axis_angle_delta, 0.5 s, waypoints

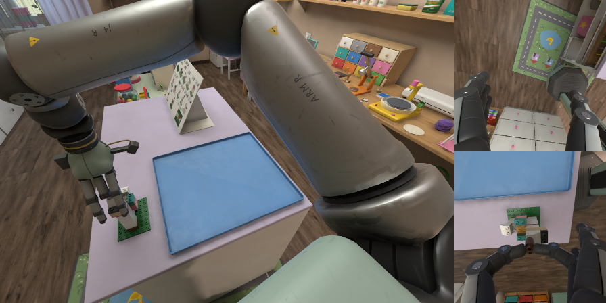R 514 59 200, 1 1 -100, -99 15 0, 9, tips 0 -15 129, 23 80 145, 0 12 131, -23 78 145. L 421 557 251, 0 0 -100, 0 -100 0, 126, tips 0 76 145, 23 -74 147, 0 -74 147, -23 -74 147. Base. Head -32 43. Camera 125 -40 594, 62 -38 -69, -52 -85 0

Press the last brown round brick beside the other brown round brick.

right position: 0.1 0.4 -0.9; rotation: -0.83 0.55 -0.03 0.6; gripper: 0.0; thumb: 0.0 0.7 -0.4; index: 0.0 0.0 0.0; middle: 0.0 -1.0 -0.5; ring: 0.0 0.0 0.0
left position: 0.0 0.0 0.0; rotation: 0.82 -0.57 -0.06 0.1
base: 0.0 0.0 0.0
